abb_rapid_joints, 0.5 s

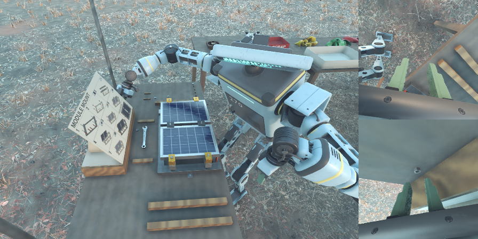R joints 122 73 -113 69 122 -37 143, 613 -575 853, 61 19 -77, -31 95 0, 24. L joints 97 72 -46 132 100 -111 -30, 365 331 988, 1 0 -100, 100 1 1, 34. Torso joints 377. Base. Camera 840 460 1643, -41 -60 -69, -82 57 0
T_ROB_R: MoveAbsJ [122.4,72.5,-112.6,69.3,121.8,-37.0,142.7], vmax, fine, tool0;
T_ROB_R: g_MoveTo 24.0;
T_ROB_L: MoveAbsJ [97.1,72.0,-46.4,132.0,99.9,-110.6,-30.5], vmax, fine, tool0;
T_ROB_L: g_MoveTo 33.9;
Set_torso [377.4];
Set_base [0.0,0.0,0.0];

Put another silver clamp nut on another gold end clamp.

T_ROB_R: MoveAbsJ [120.9,71.9,-112.2,68.3,123.0,-36.0,141.9], vmax, fine, tool0;
